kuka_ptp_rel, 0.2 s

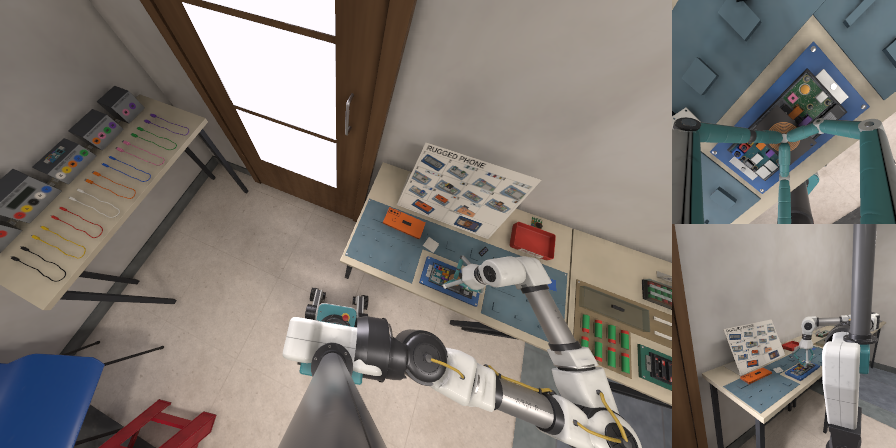R joints 93 108 -93 125 -93 83 18, 305 -445 16, 4 0 -100, -100 0 -4, 7, tips 0 -9 167, 10 5 167, -8 6 168. Torso joints 274. Base. Camera 119 -2 949, 36 6 -93, 15 -99 -1

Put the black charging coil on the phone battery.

PTP_REL {A1 -0.39, A2 0.06, A3 -0.61, A4 0.04, A5 -0.50, A6 -1.19, A7 0.04}
GRIP(0.0)
